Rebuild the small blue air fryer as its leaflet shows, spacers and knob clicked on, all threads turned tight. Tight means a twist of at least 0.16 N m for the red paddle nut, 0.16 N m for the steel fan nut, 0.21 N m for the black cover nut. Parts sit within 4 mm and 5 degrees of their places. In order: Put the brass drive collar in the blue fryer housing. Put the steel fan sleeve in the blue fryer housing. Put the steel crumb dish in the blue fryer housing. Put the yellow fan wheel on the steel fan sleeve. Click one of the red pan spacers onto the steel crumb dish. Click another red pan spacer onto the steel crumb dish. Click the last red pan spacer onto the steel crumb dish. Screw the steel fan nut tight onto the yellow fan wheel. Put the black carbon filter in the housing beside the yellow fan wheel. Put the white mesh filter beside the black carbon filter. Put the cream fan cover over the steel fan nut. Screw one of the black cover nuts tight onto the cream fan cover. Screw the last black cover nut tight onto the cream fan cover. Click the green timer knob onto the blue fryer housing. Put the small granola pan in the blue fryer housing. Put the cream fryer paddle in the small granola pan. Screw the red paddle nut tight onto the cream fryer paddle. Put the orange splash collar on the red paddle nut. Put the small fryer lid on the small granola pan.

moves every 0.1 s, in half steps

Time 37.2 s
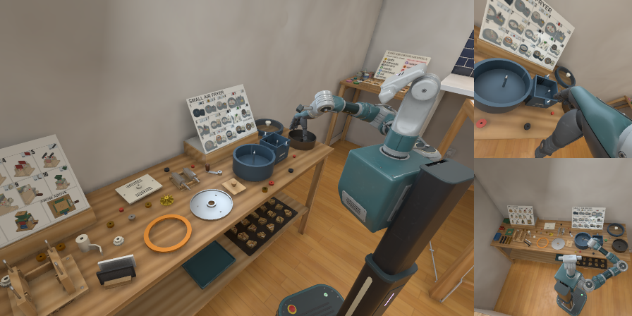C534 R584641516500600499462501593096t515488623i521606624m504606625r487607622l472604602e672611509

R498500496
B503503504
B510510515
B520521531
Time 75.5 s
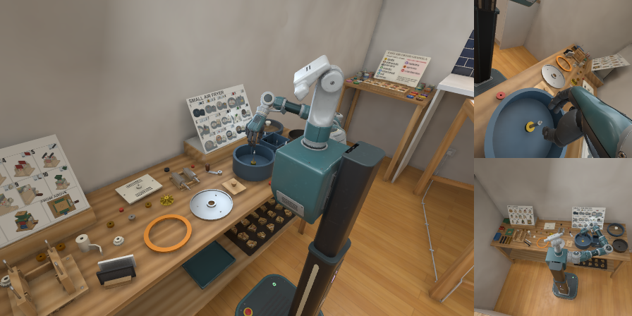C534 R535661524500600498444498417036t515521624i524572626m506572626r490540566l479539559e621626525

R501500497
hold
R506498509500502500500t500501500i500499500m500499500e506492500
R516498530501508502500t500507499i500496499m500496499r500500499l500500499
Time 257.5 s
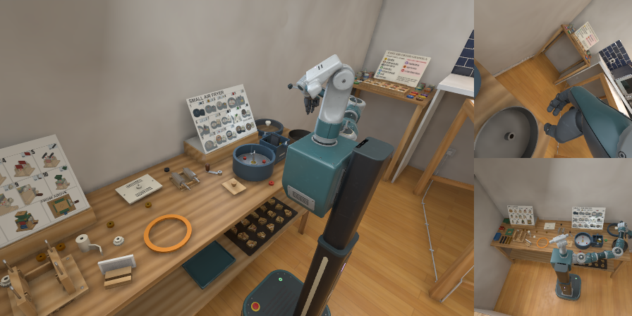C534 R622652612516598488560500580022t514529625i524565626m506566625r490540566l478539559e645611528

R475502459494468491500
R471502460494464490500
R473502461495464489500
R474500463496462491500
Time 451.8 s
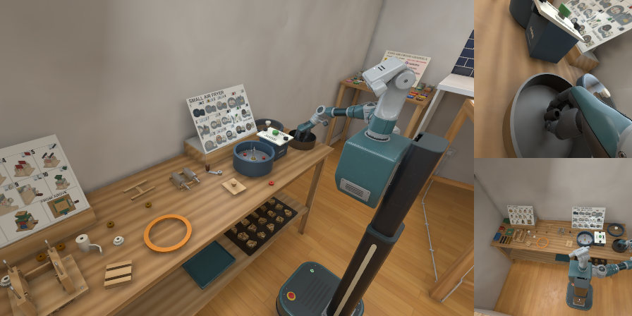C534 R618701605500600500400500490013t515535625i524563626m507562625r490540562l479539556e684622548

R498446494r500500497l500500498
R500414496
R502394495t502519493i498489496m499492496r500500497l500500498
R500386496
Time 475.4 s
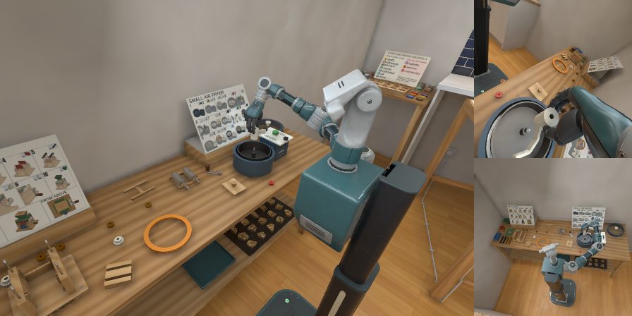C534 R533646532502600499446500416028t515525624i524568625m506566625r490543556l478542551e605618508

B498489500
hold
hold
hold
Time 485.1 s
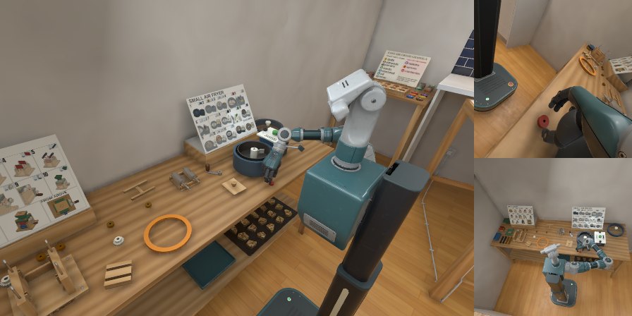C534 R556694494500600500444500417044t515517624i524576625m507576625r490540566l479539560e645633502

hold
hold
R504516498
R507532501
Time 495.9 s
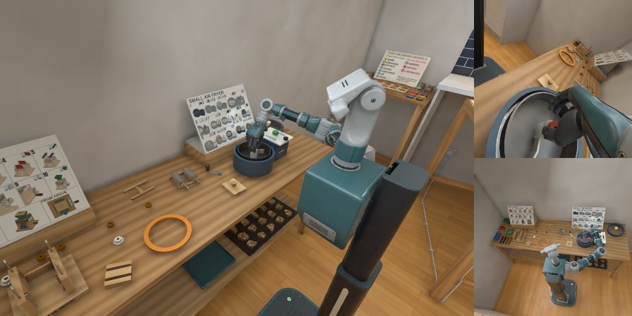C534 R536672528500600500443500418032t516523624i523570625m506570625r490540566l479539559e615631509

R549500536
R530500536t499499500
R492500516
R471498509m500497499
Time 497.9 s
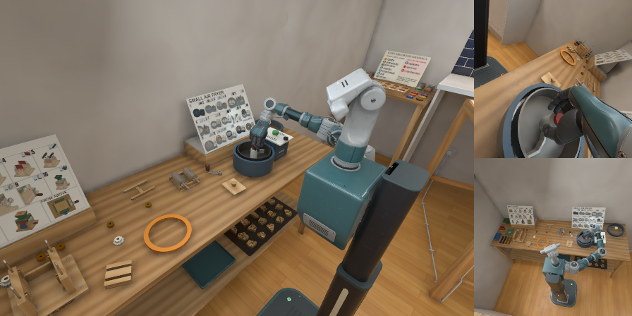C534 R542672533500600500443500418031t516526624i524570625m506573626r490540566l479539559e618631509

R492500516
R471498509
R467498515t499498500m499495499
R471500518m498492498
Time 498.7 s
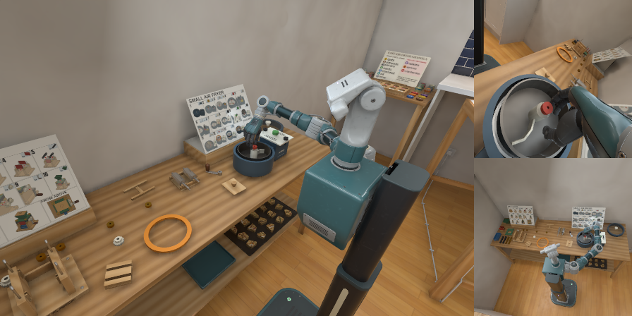C534 R533673539500600499443499418035t515523624i524577626m506567624r490540566l479539559e604630509

R477498444i498488499m500503501e518504501
R493496447m501504501
R512498471i501500500
R519500484t502503500i501503500
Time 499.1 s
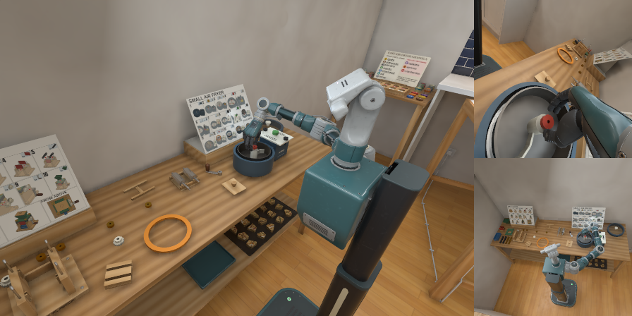C534 R533673532500600500443500418036t512519624i523568625m507570625r490540566l479539559e610630509

R520498481t504505500
R516498476t505506500
R511498474t505508499
R503498481t503508499
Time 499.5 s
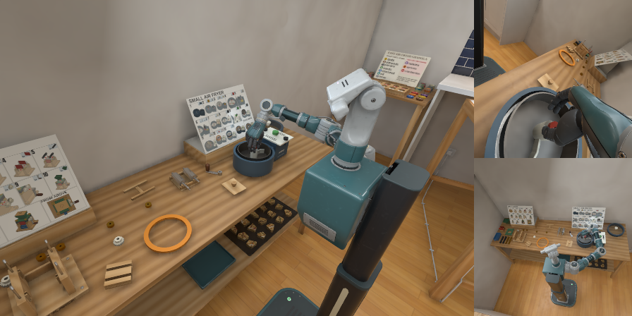C534 R536672528500600500443500418033t517523624i524570625m507571625r490540566l479539559e615631509

hold
R499500498t499503500
hold
Rt497501500
Rt497500500
Rt497499500
R499500498t496498500
hold
Rt495497500
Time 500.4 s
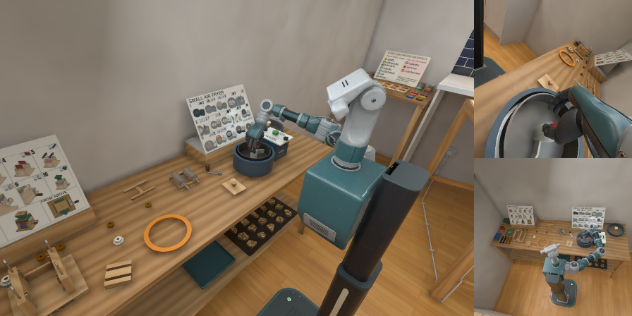C534 R536673527500600500443500418030t517526624i524570625m507571625r490540566l479539559e615631509

Rt495497500
Rt495496500
R514498514t495496500
R541498537t494496500
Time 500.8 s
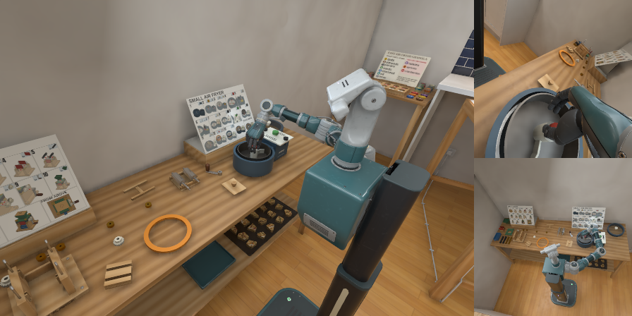C534 R537673528500600500443500418032t515524624i524570625m507571625r490540566l479539559e616631509

R543498541t497498500
R511500521t502500500
R480498510t503501500m499497499
R470500512m498495499
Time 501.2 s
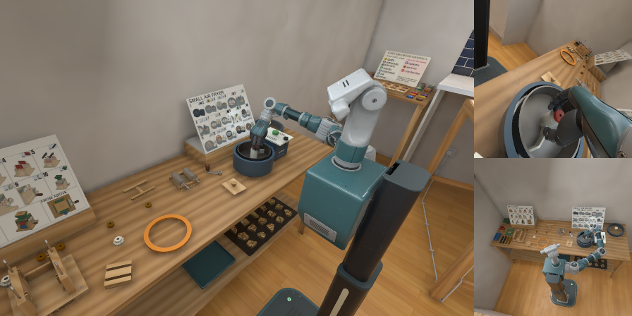C534 R541672534500600499444499417037t514522624i524570625m508576626r490540566l479539559e615631509

R471500518m498493498
R473500519m498490498
R478498520m499489497
R484498524m499491498
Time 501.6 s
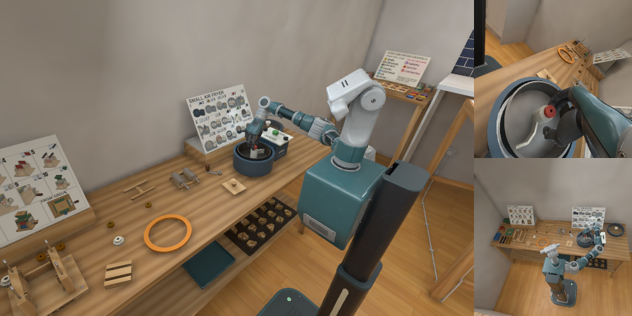C534 R534673538500600499444499417037t514522624i526578626m506570625r490540566l479539559e606630509

R484500502i498490499m500498499
R476500458i497487499m500503501e507500501
R482498440i498489498e524506501
R503496460i499498500m501503501
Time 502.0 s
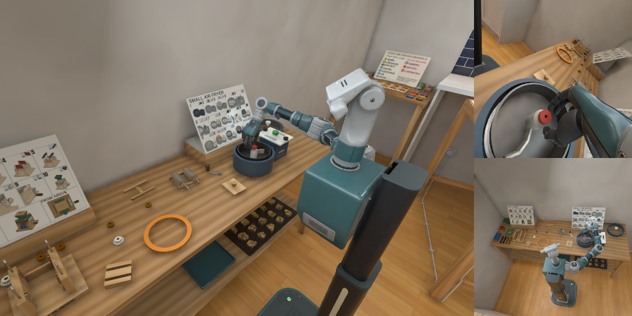C534 R531673533500600500443500418032t514522624i523567625m506569625r490540566l479539559e607630509

R517498482i501503500
R522500485t503504500i501504501
R520498479t503505500
R515498472t504506499
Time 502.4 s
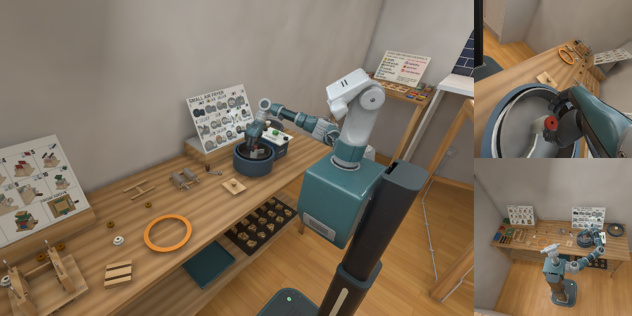C534 R535673530500600500443500418037t513519625i524570625m507570625r490540566l479539559e613631509

R523498488t504507499
R544498523t503508499
R542500539t501502500
R511500526t499499500
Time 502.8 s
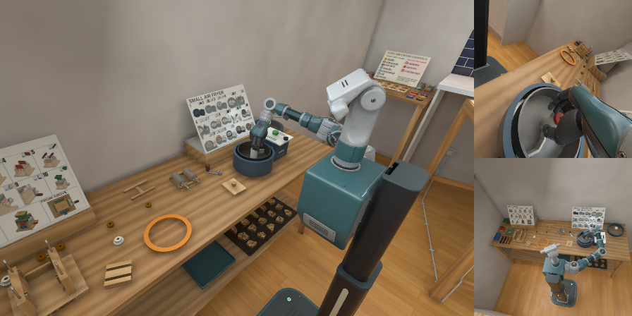C534 R542673533500600500443500418031t517526624i524571625m507573626r490540566l479539559e618631509

R479500513t498497501
R468498513m498496499
R470500516m498493499
R475500519m497490498
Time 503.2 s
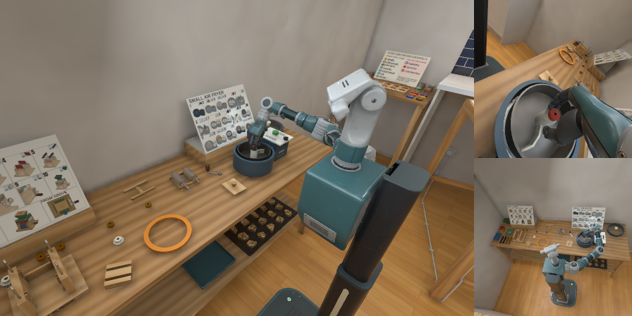C534 R537673535500600499444499417037t515523625i524573626m507577626r490540566l479539559e610631509

R480500521m498490498
R485500526i499494499m499492498
R482500503i498491499m500498500
R475500459i498487498m501502500e507498501
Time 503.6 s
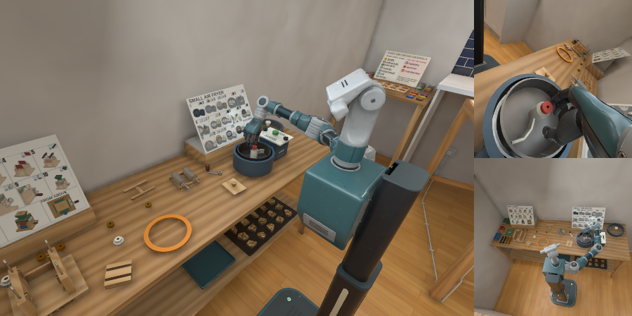C534 R533673539500600499443499418034t515523625i524576626m505567624r490540566l479539559e604630509

R482498440i498489499m501504501e523502504
R503496460i500498500e526506500
R518496482i500502501
R524498484t503504499i501504500
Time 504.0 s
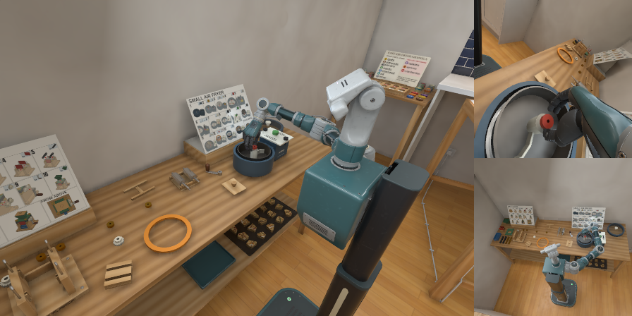C534 R533673532500600500443500418035t512519625i523568625m506570625r490540566l479539559e610631509

R520498479t504505499
R513498473
R522500491t504507499
R544500523t502507499
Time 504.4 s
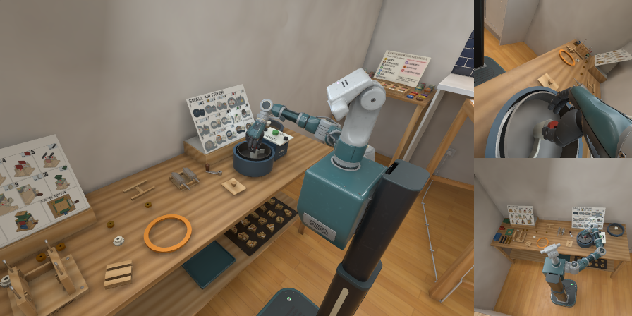C534 R537673529500600500443500418033t516523624i524571625m506570625r490540566l479539559e616631509

R542500539t500502500
R511498526t499499500
R481498512t499498500
R470500512t499498500
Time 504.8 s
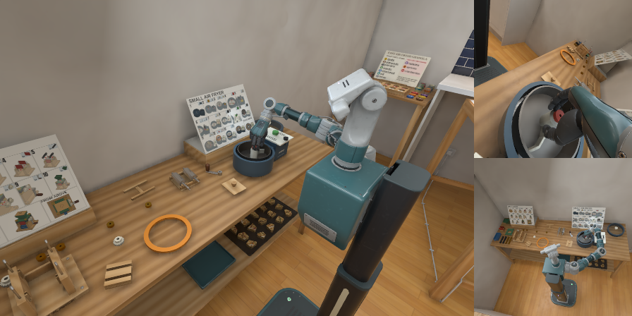C534 R540673534500600499444499417035t516524624i524571625m508576627r490540566l479539559e615631509

R471500518m498492498
R473500519m498490497
R478498520i499498500m499489497
R484498524i498494500m500492498
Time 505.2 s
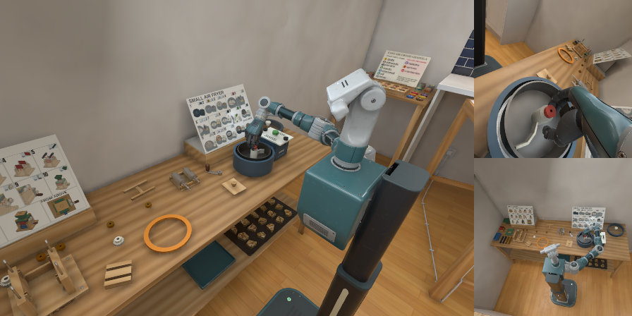C534 R534673538500600499444499417036t515523624i525578626m506570624r490540566l479539559e606630509

R484498502i498491499m500498500
R477500460i498488499m500503501e507500501
R483498442i499489498e524506501
R503496460i500498500m500503501
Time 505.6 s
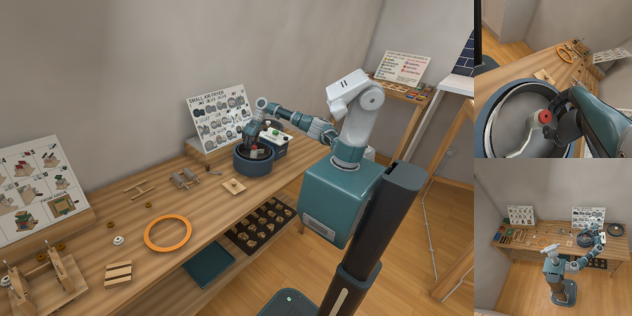C534 R531673533500600500443500418032t515522624i523568625m506569625r490540566l479539559e607630509

R516498481i501502500
R521500483t502504500i501504501
R520498479t503505500
R515498474t504506500
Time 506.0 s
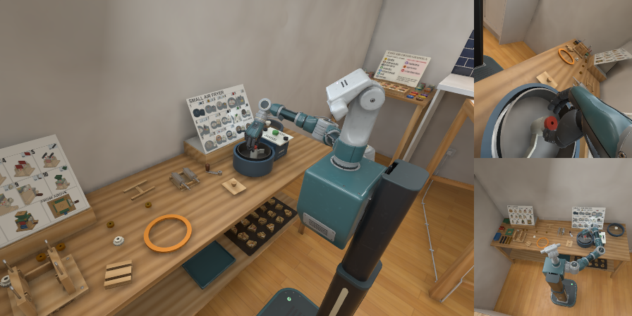C534 R535673530500600500443500418037t513518625i524570626m506570625r490540566l479539559e613631509

R522500491t504507500
R544500523t502507499
R542498539t500502500
R511498526t499499500
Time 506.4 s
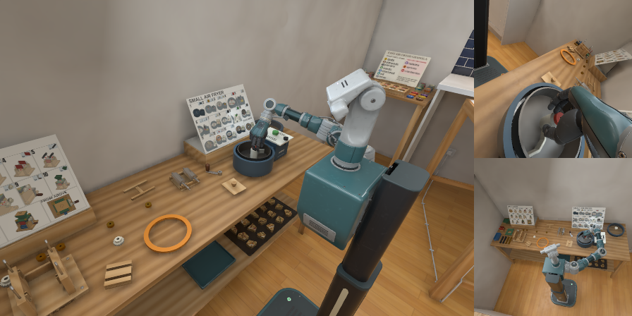C534 R542673533500600500443500418032t516526624i524571626m506573626r490540566l479539559e618631509

R479500511t499497500
R470500512t499498500
R471500518m499493498
R475500519m499490498
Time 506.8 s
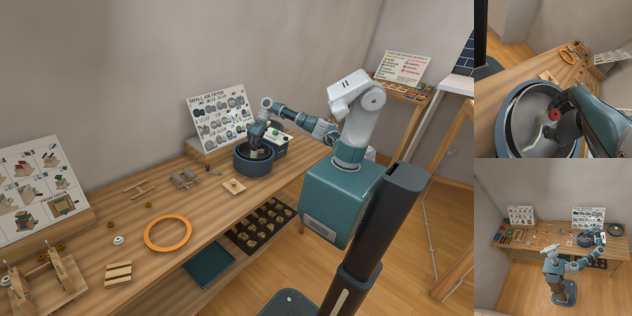C534 R537673536500600499444499417037t515523624i525573626m507577627r490540566l479539559e610631509

R480500521m499490497
R484498524i498494499m499492498
R482498503i498491499
R475500459i497487498m500502501e506502500
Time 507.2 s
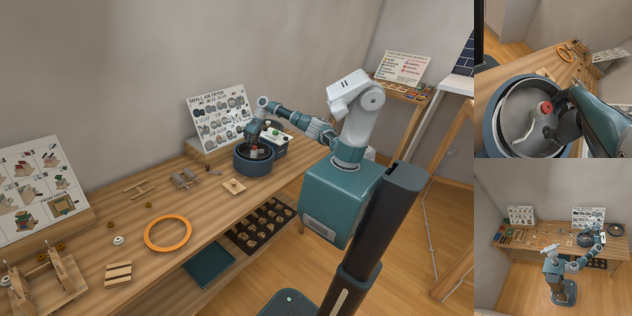C534 R533673539500600499443499418034t515523624i524576626m506566624r490540566l479539559e604630509

R483498442i498489498m501504501
R503496460i500498499
R518498482i501502501
R524500484i501504501
